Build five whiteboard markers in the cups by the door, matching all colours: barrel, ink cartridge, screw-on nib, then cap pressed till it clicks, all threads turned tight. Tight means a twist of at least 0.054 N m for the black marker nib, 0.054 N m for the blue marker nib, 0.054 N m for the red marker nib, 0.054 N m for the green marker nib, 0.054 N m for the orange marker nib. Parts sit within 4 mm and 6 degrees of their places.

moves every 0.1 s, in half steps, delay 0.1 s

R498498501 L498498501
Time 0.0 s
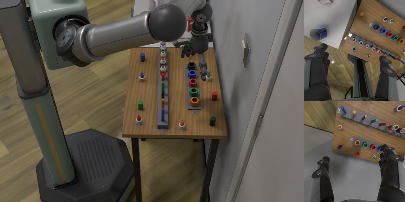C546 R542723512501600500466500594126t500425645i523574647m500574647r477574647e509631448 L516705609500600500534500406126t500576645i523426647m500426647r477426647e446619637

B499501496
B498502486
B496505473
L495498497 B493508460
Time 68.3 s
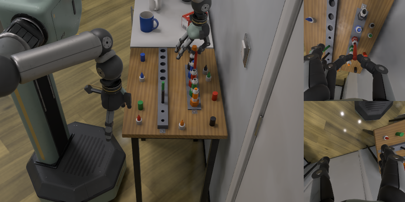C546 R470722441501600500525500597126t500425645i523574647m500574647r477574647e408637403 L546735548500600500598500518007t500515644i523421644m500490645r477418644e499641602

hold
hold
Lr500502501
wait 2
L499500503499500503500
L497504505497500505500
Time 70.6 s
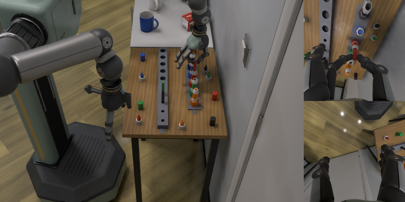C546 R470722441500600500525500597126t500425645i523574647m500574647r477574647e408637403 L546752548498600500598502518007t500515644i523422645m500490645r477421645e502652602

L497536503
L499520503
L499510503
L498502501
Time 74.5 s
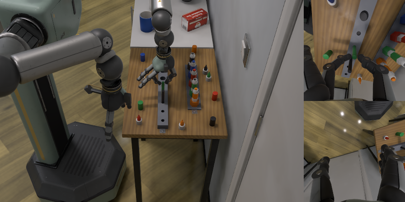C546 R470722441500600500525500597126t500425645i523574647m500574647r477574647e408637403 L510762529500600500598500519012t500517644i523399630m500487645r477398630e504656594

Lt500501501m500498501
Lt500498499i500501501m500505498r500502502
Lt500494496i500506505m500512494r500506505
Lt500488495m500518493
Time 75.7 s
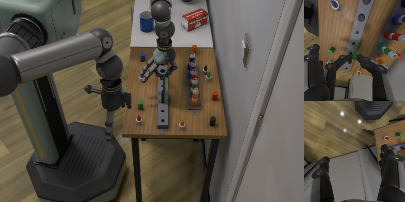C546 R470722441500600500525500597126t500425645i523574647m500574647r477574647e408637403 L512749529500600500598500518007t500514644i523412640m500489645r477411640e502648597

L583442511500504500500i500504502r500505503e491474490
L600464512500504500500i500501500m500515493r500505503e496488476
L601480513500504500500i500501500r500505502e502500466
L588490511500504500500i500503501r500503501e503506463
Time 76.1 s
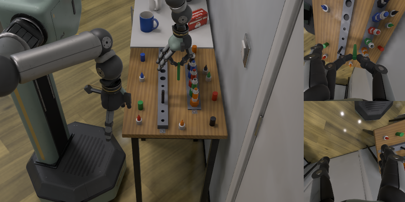C546 R470722441501600500525500597126t500425645i523574647m500574647r477574647e408637403 L532736531500600500599500515007t500514644i523417643m500489645r477416643e499641594

L564496511e502508468
L538498507499502498500i500504502r500503501
L518498505
L506500504
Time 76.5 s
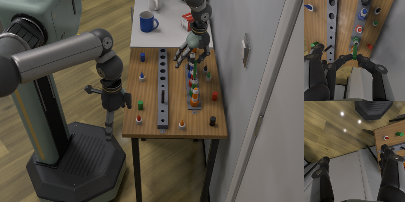C546 R470722441500600500525500597126t500425645i523574647m500574647r477574647e408637403 L545735533499600500599501512007t500514644i523421645m500489645r477420644e500642589

L501500502
hold
hold
L497498503
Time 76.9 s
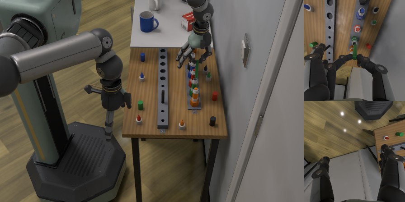C546 R470722441501600500525500597126t500425645i523574647m500574647r477574647e408637403 L546735533500600500599500512007t500514644i523422645m500489645r477422645e500642589

hold
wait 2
L499500503501500502500
L499504504501500504500
L497508505500500506500
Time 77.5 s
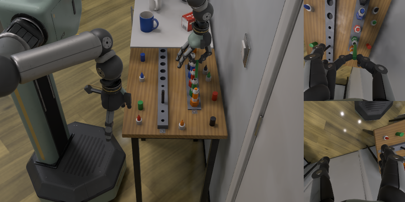C546 R470722441501600500525500597126t500425645i523574647m500574647r477574647e408637403 L546735533499600500599501513007t500514644i523422645m500489645r477422645e500643588

L497510505
L499510504500500500500
L499510503
L497510503
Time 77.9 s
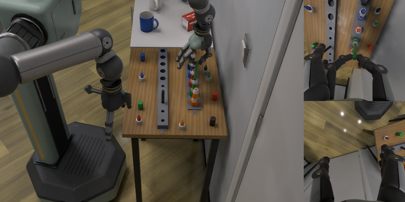C546 R470722441500600500525500597126t500425645i523574647m500574647r477574647e408637403 L546738533497600501599503512007t500514644i523422645m500489645r477422645e500644588

L497508503
L499504503
hold
hold
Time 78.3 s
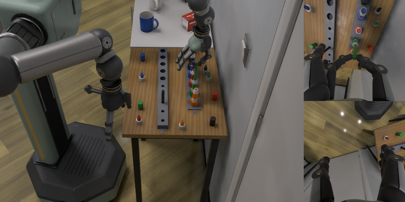C546 R470722441500600500525500597126t500425645i523574647m500574647r477574647e408637403 L546739533497600501599503512007t500514644i523422645m500489645r477422645e501645588

L497514503
L497530503
L499548503
L501558502
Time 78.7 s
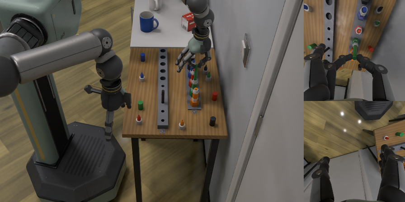C546 R470722441501600500525500597126t500425645i523574647m500574647r477574647e408637403 L546743533497600501599503512007t500514644i523422645m500489645r477422645e501647588

L499560503
L496552501
L496538501
L499520503
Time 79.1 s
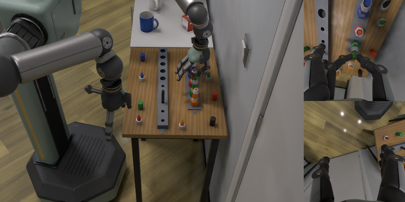C546 R470722441500600500525500597126t500425645i523574647m500574647r477574647e408637403 L546756533497600501599503512007t500514644i523422645m500489645r477422645e503656586

L499508503
hold
hold
hold
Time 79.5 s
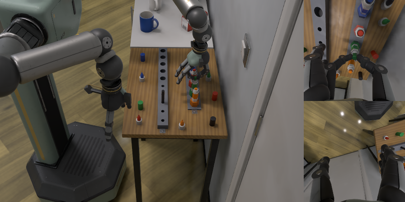C546 R470722441501600500525500597126t500425645i523574647m500574647r477574647e408637403 L546758533497600501599503512007t500514644i523422645m500489645r477422645e504657586

L499496503t500495498m500508497
Lt500501500m500501500
L499496503m500499500
L499496503t500501500
L499494503m500499500
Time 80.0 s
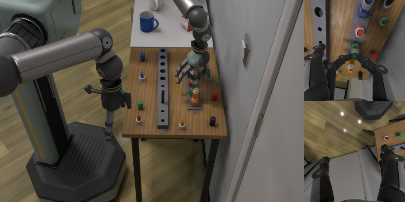C546 R470722441500600500525500597126t500425645i523574647m500574647r477574647e408637403 L546758533497600501599503512010t500516644i523422645m500487646r477422645e504656587

L496492501t500501500
L491480499t500505500i500498499m500495500r500498499
L482466495t500510500i500487493m500489500r500488494
L458464486t500511500i500484491m500488500r500483491
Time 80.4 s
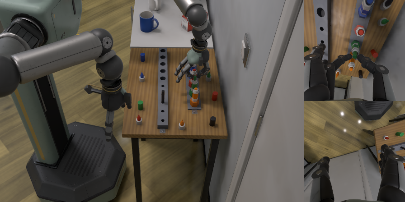C546 R470722441500600500525500597126t500425645i523574647m500574647r477574647e408637403 L544754533497600500599503512018t500519644i523420644m500484646r477419644e503654588

L433472475499498498500t500508500i500484491r500484490e494474508
L416484466i500487491r500488491
L408494463501498497500i500491493r500495496
L407504461501498497500i500496496
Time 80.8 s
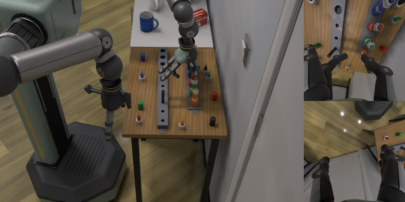C546 R470722441501600500525500597126t500425645i523574647m500574647r477574647e408637403 L527750526499600501599501514034t500527644i523402633m500475646r477405636e502650589

L410510462499498498500i500496496
L427518471i500497497r500496497
L452524482r500496496
L474524490r500496496
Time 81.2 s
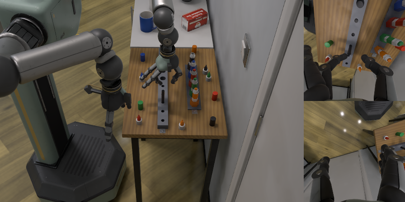C546 R470722441501600500525500597126t500425645i523574647m500574647r477574647e408637403 L512754519500600501599500515034t500527644i523398630m500475646r477401632e503652586

L489516497
L496506501
hold
hold
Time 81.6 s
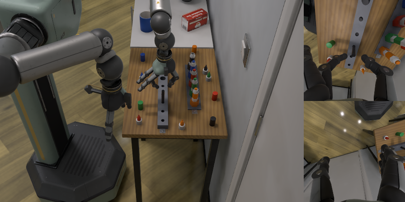C546 R470722441500600500525500597126t500425645i523574647m500574647r477574647e409637403 L511756518499600500599500515034t500527644i523398629m500475646r477398629e503654585

hold
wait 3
L497508497t500498501m500502501
L498518492t500494501m500506501
L498522494t500491500m500509500
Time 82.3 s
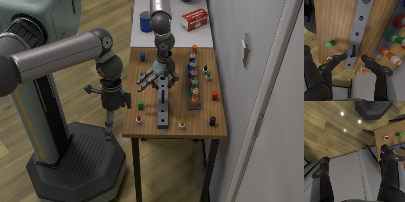C546 R470722441501600500525500597126t500425645i523574647m500574647r477574647e408637403 L510758517499600500599501515032t500526645i523398629m500476647r477398629e503655583

L497520497t500488500m500512500
L498516501t500498499m500503499
L499510503t500495498i500502502m500508497r500502502
L499504503t500498500i500499500m500502500r500499500
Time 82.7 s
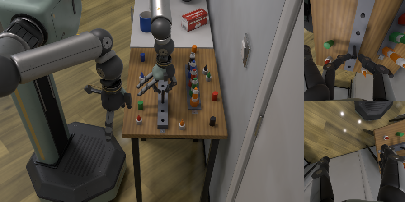C546 R470722441500600500525500597126t500425645i523574647m500574647r477574647e408637403 L510762516499600500599501515015t500518644i523398629m500485646r477398629e503658582

Lt500496501m500503501
Lt500497501m500502502
Lt500496500
Lt500496498i500500499m500507497r500501500
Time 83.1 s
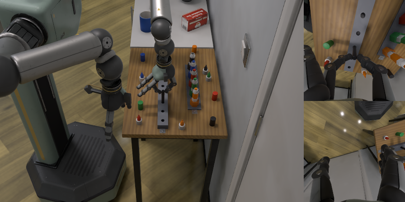C546 R470722441501600500525500597126t500425645i523574647m500574647r477574647e408637403 L510762516499600500599500515010t500515645i523399630m500487647r477398630e503658582

Lt500493497i500503502m500513494r500503502
L499496503t500491496i500506505m500516492r500506505
L499488503t500490496i500506505r500506505
L499474503i500505504m500515493r500505504
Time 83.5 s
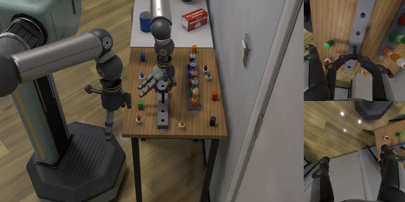C546 R470722441500600500525500597126t500425645i523574647m500574647r477574647e408637403 L510761516499600500599500515007t500514644i523406637m500489646r477406637e503657582

L497460503t500489496i500504503m500516493r500504503e495472504
L500448506
L511430522499498498500i500503502
L522420543
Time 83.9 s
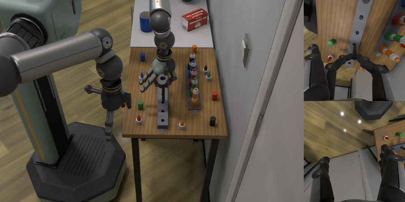C546 R470722441500600500525500597126t500425645i523574647m500574647r477574647e408636403 L511750518500600500599500515007t500513644i523410639m500489646r477410639e502650586

L534432567500498500500
L544448583
L548466590501498502500
L550476589i500501501r500501501e487484565
